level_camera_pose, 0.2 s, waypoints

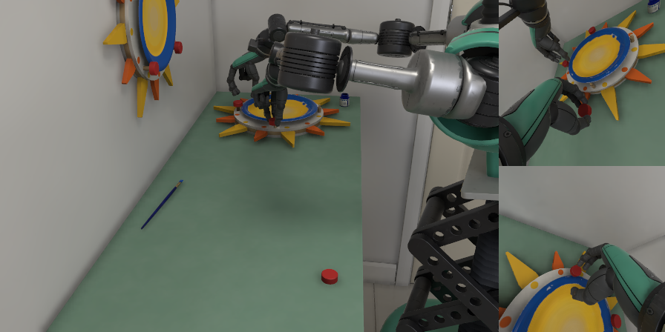R -28 512 1466, 0 100 0, -85 0 52, 43, tips 14 17 124, 24 76 125, 7 76 125, -10 40 66, -21 39 60. L 54 519 1268, 0 100 0, 33 0 -94, 22, tips 15 -29 124, 23 -65 125, 6 -66 125, -10 -43 56, -22 -42 51. Base. Camera 603, -1 46 89, 100 3 0
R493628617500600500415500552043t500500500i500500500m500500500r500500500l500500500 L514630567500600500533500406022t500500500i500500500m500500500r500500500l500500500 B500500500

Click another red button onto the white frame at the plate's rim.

R493628617500600500414500552043i500501500m500501500r500500499l500500499 L514630578500600500533500406007t501484495i499507498m500509497r500501500l501501501
